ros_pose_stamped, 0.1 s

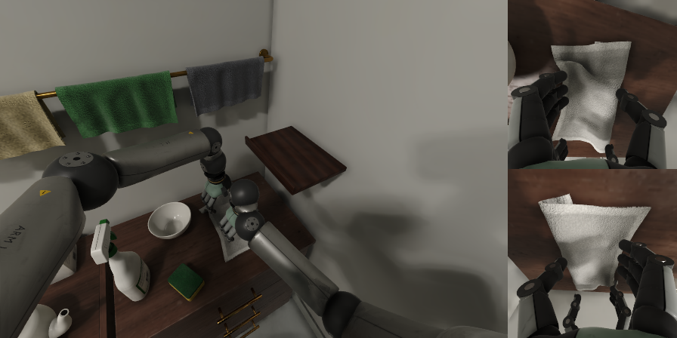R 545 -21 77, 24 7 -97, -47 88 -5, 79, tips 0 -49 145, 23 47 147, 0 47 147, -23 47 147. L 666 40 80, 18 -1 -98, 46 -88 9, 75, tips 0 47 145, 23 -46 147, 0 -46 147, -23 -46 147. Base. Head -8 42. Camera 139 -12 706, 73 -10 -67, -14 -99 0
right_pose: {position: {x: 0.5453, y: -0.0208, z: 0.0772}, orientation: {x: -0.241, y: 0.962, z: 0.004, w: 0.126}}
right_gripper: {position: 0.0787}
right_thumb: {thumb_x: 0.0000, thumb_y: -0.0491, thumb_z: 0.1451}
right_index: {index_x: 0.0230, index_y: 0.0474, index_z: 0.1471}
right_middle: {middle_x: 0.0000, middle_y: 0.0472, middle_z: 0.1468}
right_ring: {ring_x: -0.0230, ring_y: 0.0473, ring_z: 0.1469}
left_pose: {position: {x: 0.6660, y: 0.0403, z: 0.0796}, orientation: {x: 0.966, y: 0.242, z: 0.084, w: 0.025}}
left_gripper: {position: 0.0746}
left_thumb: {thumb_x: 0.0000, thumb_y: 0.0465, thumb_z: 0.1452}
left_index: {index_x: 0.0230, index_y: -0.0458, index_z: 0.1469}
left_middle: {middle_x: 0.0000, middle_y: -0.0458, middle_z: 0.1470}
left_ring: {ring_x: -0.0230, ring_y: -0.0457, ring_z: 0.1471}
base: {forward: 0.0000, left: 0.0000, turn_left: 0.000}
head: {pan: -0.140, tilt: 0.732}

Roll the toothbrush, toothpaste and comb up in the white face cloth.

right_pose: {position: {x: 0.5489, y: -0.0312, z: 0.0763}, orientation: {x: -0.242, y: 0.962, z: 0.003, w: 0.126}}
right_gripper: {position: 0.0799}
right_thumb: {thumb_x: 0.0000, thumb_y: -0.0499, thumb_z: 0.1450}
right_index: {index_x: 0.0230, index_y: 0.0479, index_z: 0.1471}
right_middle: {middle_x: 0.0000, middle_y: 0.0478, middle_z: 0.1468}
right_ring: {ring_x: -0.0230, ring_y: 0.0479, ring_z: 0.1469}
left_pose: {position: {x: 0.6670, y: 0.0312, z: 0.0786}, orientation: {x: 0.967, y: 0.242, z: 0.080, w: 0.023}}
left_gripper: {position: 0.0794}
left_thumb: {thumb_x: 0.0000, thumb_y: 0.0495, thumb_z: 0.1451}
left_index: {index_x: 0.0230, index_y: -0.0478, index_z: 0.1468}
left_middle: {middle_x: 0.0000, middle_y: -0.0477, middle_z: 0.1469}
left_ring: {ring_x: -0.0230, ring_y: -0.0476, ring_z: 0.1470}
